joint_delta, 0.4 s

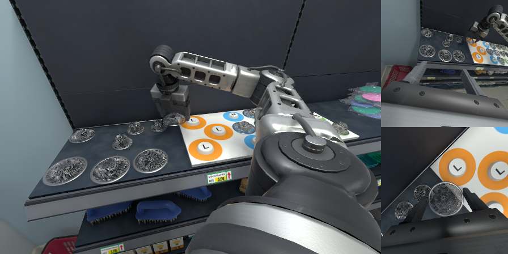R joints 86 80 -75 104 -106 103 -85, 405 -476 1095, 9 -30 -95, -96 -27 -1, 87. L joints 96 44 -66 129 -93 59 38, 374 -5 1247, 38 -73 -57, -84 -53 12, 83. Torso joints 479. Base. Head -58 33. Camera 87 -76 1373, 45 -71 -54, -85 -53 0

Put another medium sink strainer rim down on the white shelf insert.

R480636512480506454382492 L500500500500499500501500 B500500500
